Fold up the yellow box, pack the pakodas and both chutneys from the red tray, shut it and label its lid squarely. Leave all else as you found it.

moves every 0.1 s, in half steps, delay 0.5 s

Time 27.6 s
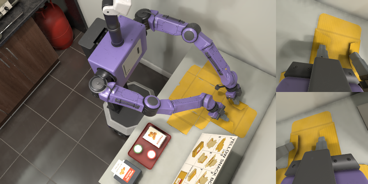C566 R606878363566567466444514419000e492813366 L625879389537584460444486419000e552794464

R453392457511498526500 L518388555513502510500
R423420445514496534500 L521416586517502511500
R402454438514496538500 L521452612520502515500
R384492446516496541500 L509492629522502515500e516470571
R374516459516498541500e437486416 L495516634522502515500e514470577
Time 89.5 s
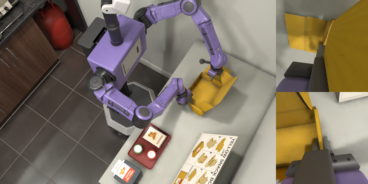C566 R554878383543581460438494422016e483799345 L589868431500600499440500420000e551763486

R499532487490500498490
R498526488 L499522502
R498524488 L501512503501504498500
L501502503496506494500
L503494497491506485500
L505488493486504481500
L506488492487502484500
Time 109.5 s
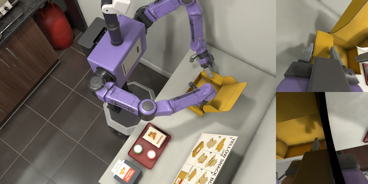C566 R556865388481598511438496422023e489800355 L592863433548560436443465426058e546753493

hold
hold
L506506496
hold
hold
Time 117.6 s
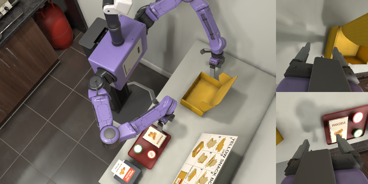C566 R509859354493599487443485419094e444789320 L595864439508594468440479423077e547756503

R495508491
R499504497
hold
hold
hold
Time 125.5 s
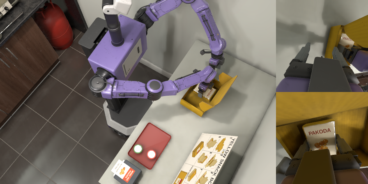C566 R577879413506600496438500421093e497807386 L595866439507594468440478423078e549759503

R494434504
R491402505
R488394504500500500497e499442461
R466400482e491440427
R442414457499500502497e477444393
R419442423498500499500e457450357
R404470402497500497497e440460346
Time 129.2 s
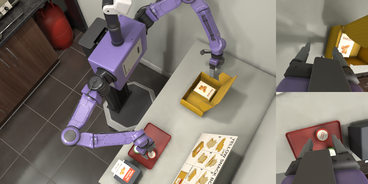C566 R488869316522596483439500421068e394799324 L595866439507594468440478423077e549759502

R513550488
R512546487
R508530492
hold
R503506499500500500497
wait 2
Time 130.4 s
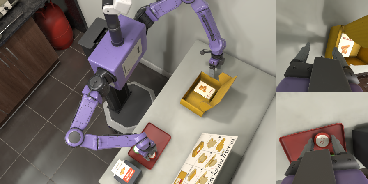C566 R490878314521596483439500421062e399799322 L595866439507594468440478423077e549759502

hold
R502500501500500500497
hold
hold
hold
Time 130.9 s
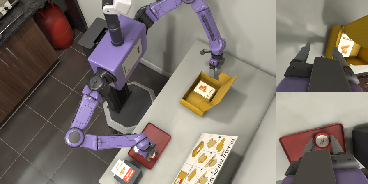C566 R490878314522596483439500421056e398799322 L595866439507594468440478423077e549759502

R500486500
R502468501
R505428504
R512398513
R531392541
R553410571
R573442601e580482473 Le499498497
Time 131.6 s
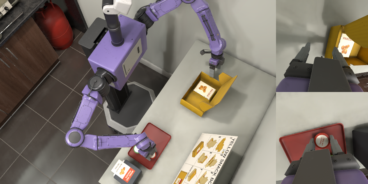C566 R490877314521596483439500421052e399799322 L595866439507594468440478423077e549759502

R585468615
R589484625
R591492626
R592494629
R591494626e650476503
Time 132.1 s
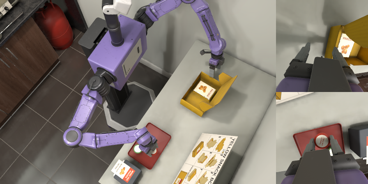C566 R494861318522596483439500421052e399797322 L595866439508594468440478423077e549759502

R591494626e653476517
R590494628e652478530
R592496629e651478543
R593494627e645480553
R595494626e638486563
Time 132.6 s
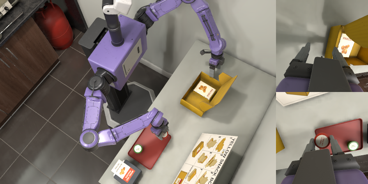C566 R510857341521596483438499421052e422793317 L595866439507594468440478423077e549759503

R599494621e635492577
R608498610e624496583
R621500595e614504590
R633504576e604516595
R637510561e592526596
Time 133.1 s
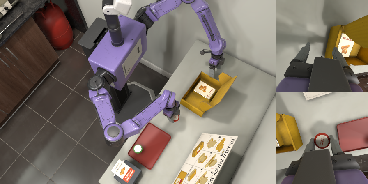C566 R529856367521596483438499421052e457787325 L595866439507594468440478423077e549759503

R622520546e575536587
R597532531
R566556514
R544578499
R529596486e513556521
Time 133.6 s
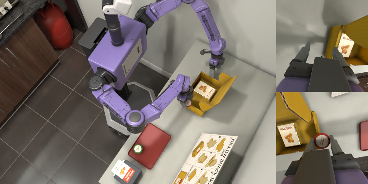C566 R548855385521596483438499421052e476788339 L595866439507594468440478423077e549759503

R523600481e505562513
R515584485e503548510
R509558489e501532507
hold
R502514496501500498511
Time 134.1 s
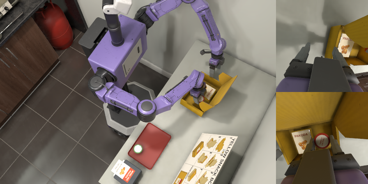C566 R566863392521596483438499421052e488795353 L595866439507594468440478423077e549759503

hold
hold
hold
hold
hold
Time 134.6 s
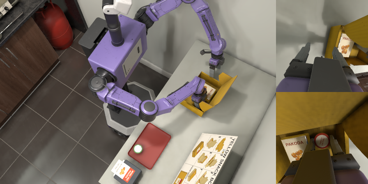C566 R569877390521596483439500421052e489803355 L595866439507594468440478423077e549759503

R493468506
R485436511
R478406517e491448479
R471398514e488444478
R451404499e472446458
R426418476499500502500
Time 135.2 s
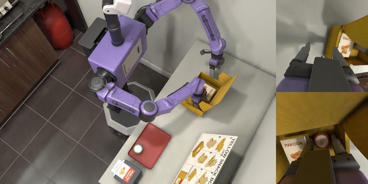C566 R569878390522596483439500421063e489803355 L595866439507594468440478423077e549759503

R399446452502500505500
R382474434505500509500e414474404
R372496421506500511500e398486400
R371506414508500512505e390496405
R372508411508500512500e382500413
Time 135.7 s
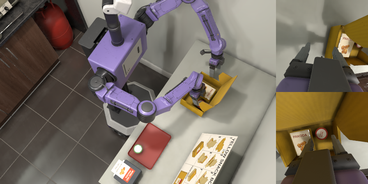C566 R565863392522596483439501421063e487795351 L595866439507594468440478423078e549759503

R372508411508500512500e373506420
R373508409507500514500e366510427
R374508407507500514500e362510441
R374508407509500515500e356512451
R374508407510500513500e348514464
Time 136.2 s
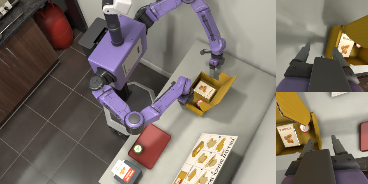C566 R541856379518597487439501421068e467789331 L595866439507594468440478423077e549759503

R374508407510500513500e342518474
R374508407508500512500e343524487
R374508407508500512500
R374508407508500512500
R374508407508500512500
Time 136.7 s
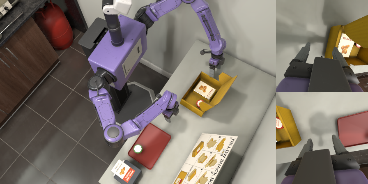C566 R520857363512599491439500421068e446790320 L595866439507594468440478423077e549759503

R377514406506500511500
R384530405
R396548405
R415558417
R439556434
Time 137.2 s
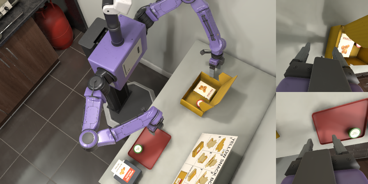C566 R496859346505600497439501421068e416794318 L595866439507594468440478423077e549759503

R462540456
R481524477
hold
hold
hold
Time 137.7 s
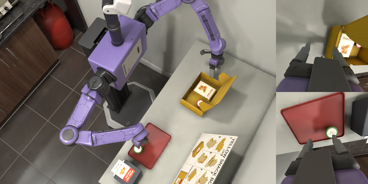C566 R475864329501600500439501421068e392799325 L595866439507594468440478423077e549759503

hold
hold
R499522497501500503497
R500544496501500503496
R498556495
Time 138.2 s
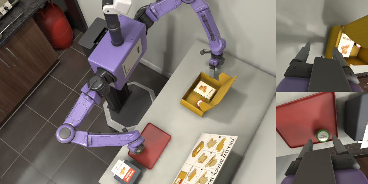C566 R470869323501600500439500421068e388800328 L595866439507594468440478423077e549759503

R498552495
R499534497
hold
hold
R501502498500502500497
R501500498500502500497
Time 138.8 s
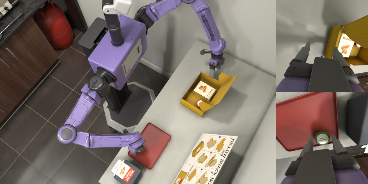C566 R470876322499600500439500421064e390800327 L595866439507594468440478423077e549759503

R501500498500500500497
R500500500500500500500
R500500500500500500497
hold
R502500501500500500497
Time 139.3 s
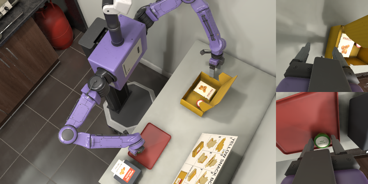C566 R470878322499600500439500421061e390800326 L595866439507594468440478423077e549759503

hold
hold
R500500500500500500497
hold
hold
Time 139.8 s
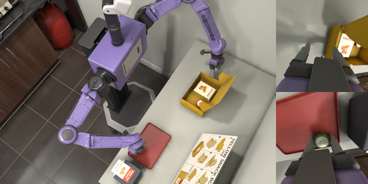C566 R470878322499600500439500421054e390800326 L595866439507594468440478423077e549759503

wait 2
R503486499
R503468499
R506432502
R511402509
R534392527
R558404548
R583434571
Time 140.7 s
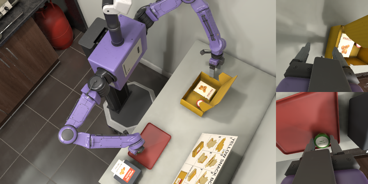C566 R470878322499600500439500421052e390800327 L595866439507594468440478423077e549759503

R599462584
R607482592e627476455
R610492595
R611496598
R612496600
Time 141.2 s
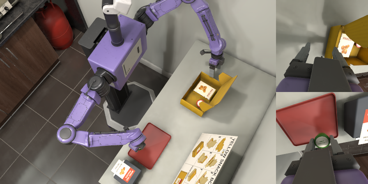C566 R474862325500600500439500421052e390799326 L595866439508594468440478423077e549759503

R613496598
R613496598e651478510
R613496598e651482523
R613496598e646486534
R613496598e640492543
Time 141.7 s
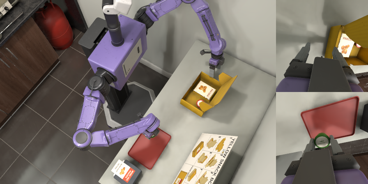C566 R493857342499600500439499421052e414794318 L595866439507594468440478423077e549759503

R613496598e636494554
R613496598e633494566
R613498598e624498573
R612498602e619498584
R609500603e613504592
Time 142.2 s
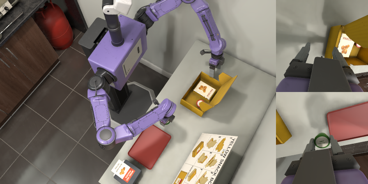C566 R514856360499600500439499421052e443789320 L595866439507594468440478423077e549759503

R606506604e606508600
R603512601e593516601
R589522584e577524592
R572534562e556528575
R546558536e536542549
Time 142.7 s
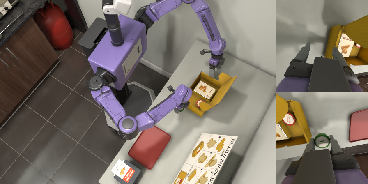C566 R536856379498600500439499421052e468788332 L595866439507594468440478423077e549759503

R526582515e521548528
R511604505e512558518
R504608500e504558510
R501588498e503548508
R501560498
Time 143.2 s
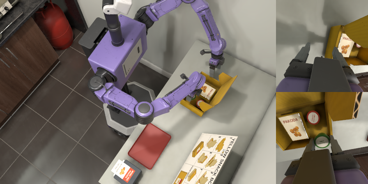C566 R554858397498600500439499421052e486791350 L595866439507594468440478423078e549759503

R501530498
R501512498500500500511
hold
R500502500500500500500
hold
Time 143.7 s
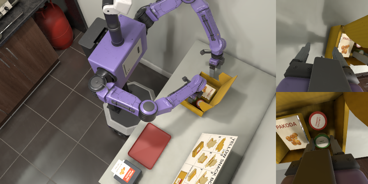C566 R557876399499600500439500421052e489802355 L595866439507594468440478423078e549759503

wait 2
R501468498
R501436498e496468490
R501406498e495452485
R501398498500498500500e494450489
R503406499496488498500
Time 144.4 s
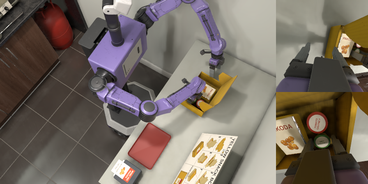C566 R557879399499600500439500421063e489803355 L595866439507594468440478423077e549759503

R505418498494476500500
R505430498491466501500
R506434496489460500500
R509438495489458500500e503476510
R511438494490458498500e500478506
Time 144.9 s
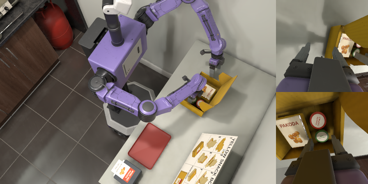C566 R557866399500600500439500421063e488795353 L595866439507594468440478423077e549758503

R514438493490458498500e503480510
R515438491490458498525e503478510
R517440490489458500500e502478512
R517440490489458500500e502480512
R520442489489460500500
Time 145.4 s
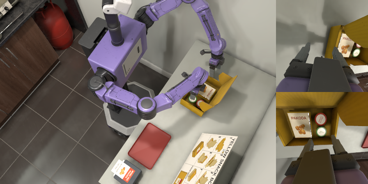C566 R558852398501600495458495409063e488789354 L595866439507594468440478423077e549759503

R520442489490460498500
R521442487490460498500
R521442487490458498500
R522442488489458500500e500488511
R522442488489458500500
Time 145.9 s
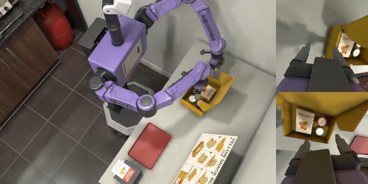C566 R561840397504599489485489402088e489785356 L595866439507594468440478423077e549759503

R526444485490458498500
R527446483490458498500
R530448480490458498500
R530450480490460498500
R536456476490460498500
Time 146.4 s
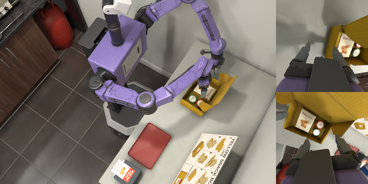C566 R564830394508598484509484402088e489782358 L595866439507594468440478423077e549759503

R540464471490460498500e510504517
R543470468490458498500e512508518
R544474466490458498500e509512515
R541480469488458497500e508512512
R534488475490458498500
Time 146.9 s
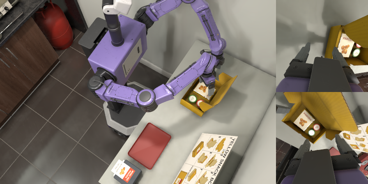C566 R570819391515597481538477411088e490779361 L595866439507594468440478423077e549759503

R531496478490458498500
R525498480490460498500
R519498486492470499500
hold
hold
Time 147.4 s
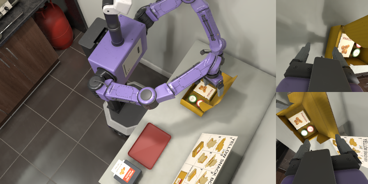C566 R578813385521595479561471426088e491781364 L595866439507594468440478423077e549759503

hold
hold
hold
R507522494 L500508500
R511544489 L500512500
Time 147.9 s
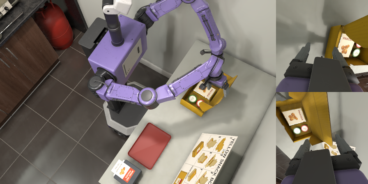C566 R581813382526594479574467442088e492782364 L595866439507594468440478423077e549759503

R516562487 L500516500
R514564486499500497460e503536488 L500518500
R503542497499500497460 L500518500
R491516507501500498460 L502518501
R487510512501500503460
R491510507501500503460
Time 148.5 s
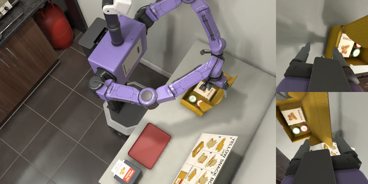C566 R582815382526594479575466442088e492783364 L595866439507594468440478423078e549759503

R499512502501500503460
hold
R503516499503500503460
hold
R509520495501500503500
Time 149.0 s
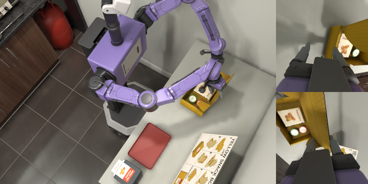C566 R582820382529593478574464443049e491786361 L595867439507594466440477423078e550760503

R509524495493500491500
R509528495483500478500
R511532494474500468500e484518461
R512534492470500462500e484522461
R512534492470500462500e487520469
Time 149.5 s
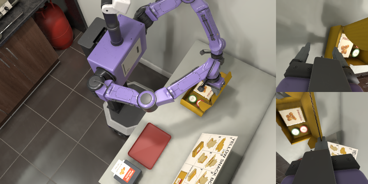C566 R581819383529593478574464443003e491786361 L595867439507594466441477423078e550760503

R512534492470500462500e487518473
R512534492470500462500e492516482
R513534490470502462500e495518487
R513534490470502462500e499522493
R513532490470502462500
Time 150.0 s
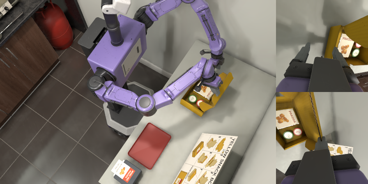C566 R582821382546582465565442450003e488788354 L595867439507594466441477423078e550760503

R515532491468502461500
R515532489468502461500
R515532489468502461500
R515528491471502464540e511532515
R506512496486502486540
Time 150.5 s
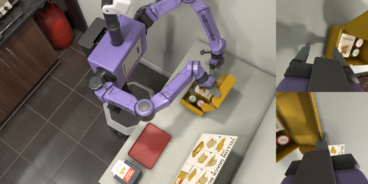C566 R584824380564559451546419463002e487790351 L595867439507594466441477423078e549760504

R497494503506502511540
R484476513522502531530
R472468521531500541500
R462460530534500544500e491468490
R457452536534500544500e490466492
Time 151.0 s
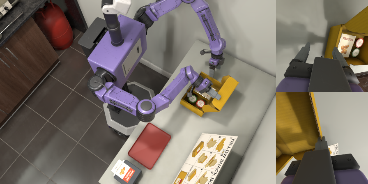C566 R586829379576528442522404483010e488794352 L595867439507594466441477423078e549760504

R456444538534500544500e496468500
R460436533534500544500
R476426521534500544500
R496418505533500542500
R525430482533500542500e516468539
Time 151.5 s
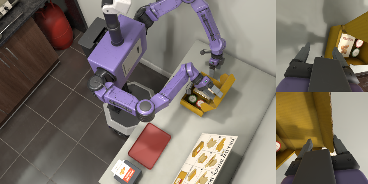C566 R582824382569547446537412471071e486790351 L595867439507594466440477423078e550760504

R549450466533500542500e525484556
R564476455532500539500e533498572
R568492450529500536500
R557504456523500529500
hold
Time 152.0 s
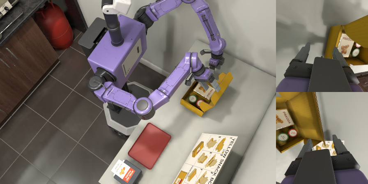C566 R576811386552575459559434454071e487782354 L595867439507594466440477423078e549760504

hold
R509504493
hold
hold
hold
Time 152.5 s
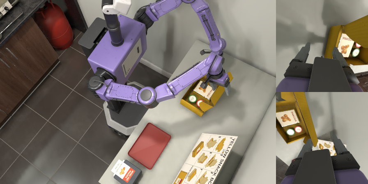C566 R585806379533591474572458444071e492781367 L595867439507594466440477423078e549760504

hold
hold
hold
R506504496
hold
